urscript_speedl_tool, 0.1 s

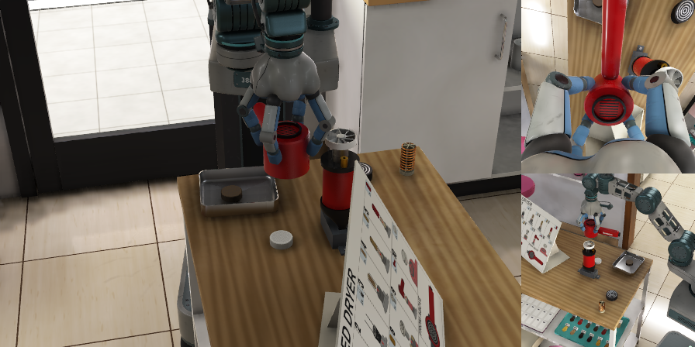R 23 664 1145, 0 100 0, 92 0 -40, 68, tips 0 -43 157, 44 0 157, 0 45 157, -44 0 157. Base. Camera 901, -1 53 84, 100 3 0

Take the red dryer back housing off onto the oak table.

speedl(in_tool([-0.103, -0.069, 0.195, -0.09, -0.06, -0.54]), a=5)
rq_move(169)
set_thumb([0.000, 0.000, 0.000])
set_index([0.000, 0.000, 0.000])
set_middle([0.000, 0.000, 0.000])
set_ring([0.000, 0.000, 0.000])
set_base([0.000, 0.000, 0.00])
